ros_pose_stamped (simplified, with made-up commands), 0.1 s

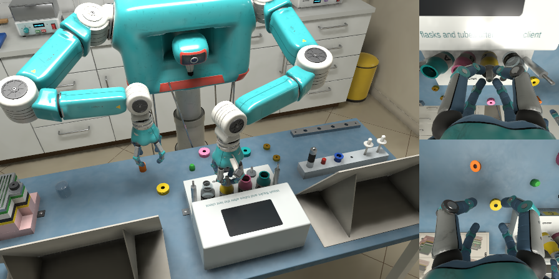R 291 -181 130, -1 1 -100, 71 70 0, 58, tips 0 -36 123, 36 0 123, 0 36 123, -36 0 123. L 447 25 134, 0 -1 -100, 71 -71 1, 22, tips 0 18 123, 18 0 123, 0 -18 123, -18 0 123. Base. Camera 1069 -171 838, -74 18 -65, 25 97 -2
right_pose: {position: {x: 0.2909, y: -0.1811, z: 0.1302}, orientation: {x: -0.385, y: -0.923, z: -0.002, w: 0.004}}
right_gripper: {position: 0.0583}
right_thumb: {thumb_x: 0.0000, thumb_y: -0.0361, thumb_z: 0.1233}
right_index: {index_x: 0.0356, index_y: 0.0000, index_z: 0.1232}
right_middle: {middle_x: 0.0000, middle_y: 0.0356, middle_z: 0.1231}
right_ring: {ring_x: -0.0357, ring_y: 0.0000, ring_z: 0.1232}
left_pose: {position: {x: 0.4475, y: 0.0251, z: 0.1338}, orientation: {x: 0.924, y: 0.382, z: -0.001, w: 0.003}}
left_gripper: {position: 0.0225}
left_thumb: {thumb_x: 0.0000, thumb_y: 0.0181, thumb_z: 0.1227}
left_index: {index_x: 0.0177, index_y: 0.0000, index_z: 0.1231}
left_middle: {middle_x: 0.0000, middle_y: -0.0178, middle_z: 0.1229}
left_ring: {ring_x: -0.0180, ring_y: 0.0000, ring_z: 0.1230}
base: {forward: 0.0000, left: 0.0000, turn_left: 0.000}

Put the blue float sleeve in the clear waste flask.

right_pose: {position: {x: 0.2906, y: -0.1811, z: 0.1303}, orientation: {x: -0.385, y: -0.923, z: -0.002, w: 0.004}}
right_thumb: {thumb_x: 0.0000, thumb_y: -0.0359, thumb_z: 0.1233}
right_index: {index_x: 0.0359, index_y: 0.0000, index_z: 0.1233}
right_middle: {middle_x: 0.0000, middle_y: 0.0359, middle_z: 0.1231}
right_ring: {ring_x: -0.0360, ring_y: 0.0000, ring_z: 0.1233}
left_pose: {position: {x: 0.4472, y: 0.0254, z: 0.1462}, orientation: {x: 0.924, y: 0.382, z: -0.001, w: 0.003}}
left_gripper: {position: 0.0256}
left_thumb: {thumb_x: 0.0000, thumb_y: 0.0206, thumb_z: 0.1228}
left_index: {index_x: 0.0207, index_y: 0.0000, index_z: 0.1231}
left_middle: {middle_x: 0.0000, middle_y: -0.0208, middle_z: 0.1231}
left_ring: {ring_x: -0.0208, ring_y: 0.0000, ring_z: 0.1231}
base: {forward: 0.0001, left: 0.0000, turn_left: 0.000}
